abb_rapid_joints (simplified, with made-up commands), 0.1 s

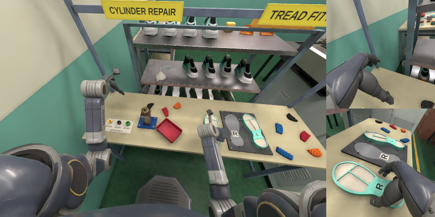R joints 2 1 -11 99 -40 -85 105, 454 -278 859, 40 0 -92, 1 -100 0, 71, tips 15 4 125, 24 90 125, 6 90 125, -10 40 66, -22 39 60. L joints 36 30 -23 108 3 -79 44, 569 334 1080, 48 -19 -86, -68 -70 -22, 96, tips 15 12 123, 21 -106 124, 4 -106 125, -13 -107 122, -28 -104 102. Torso joints 651. Base. Camera 107 9 1506, 61 7 -79, 12 -99 0
T_ROB_R: MoveAbsJ [1.7,1.4,-11.0,98.8,-40.1,-85.0,105.2], v10, fine, tool0;
T_ROB_R: g_MoveTo 71.2;
T_ROB_R: Set_thumb [15.1,3.8,124.6];
T_ROB_R: Set_index [24.1,90.0,125.5];
T_ROB_R: Set_middle [5.9,89.9,125.3];
T_ROB_R: Set_ring [-9.7,40.2,66.2];
T_ROB_R: Set_little [-21.5,39.1,59.9];
T_ROB_L: MoveAbsJ [35.7,29.7,-22.9,108.0,3.4,-79.0,44.1], v10, fine, tool0;
T_ROB_L: g_MoveTo 96.0;
T_ROB_L: Set_thumb [15.1,12.0,123.1];
T_ROB_L: Set_index [21.1,-105.7,124.2];
T_ROB_L: Set_middle [4.0,-106.2,125.3];
T_ROB_L: Set_ring [-12.5,-106.9,121.5];
T_ROB_L: Set_little [-28.1,-104.4,102.2];
Set_torso [651.5];
Set_base [0.0,0.0,0.0];

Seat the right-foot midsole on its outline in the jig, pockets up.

T_ROB_R: MoveAbsJ [1.8,0.7,-10.8,96.3,-40.3,-82.4,107.0], v150, fine, tool0;
T_ROB_R: g_MoveTo 71.5;
T_ROB_R: Set_thumb [15.1,3.9,124.6];
T_ROB_R: Set_index [24.1,90.2,125.5];
T_ROB_R: Set_middle [5.9,90.1,125.3];
T_ROB_R: Set_ring [-9.8,39.8,65.7];
T_ROB_R: Set_little [-21.4,39.1,60.0];
